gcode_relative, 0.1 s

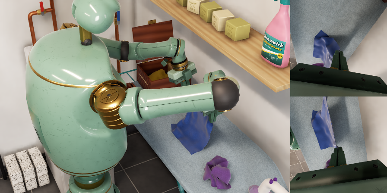R 472 -135 1023, 15 20 -97, 99 2 16, 2. L 470 57 1026, 21 -20 -96, 97 18 17, 2. Base. Camera -268 -1173 2016, 33 75 -58, 91 -41 -1

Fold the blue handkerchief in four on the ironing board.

T1 G91 G1 X-8.2 Y-0.3 Z7.5 A-0.2 B-0.4 C0.1 S0.0
T2 G91 G1 X-8.0 Y-0.1 Z7.2 A0.1 B-0.4 C-0.7 S0.2
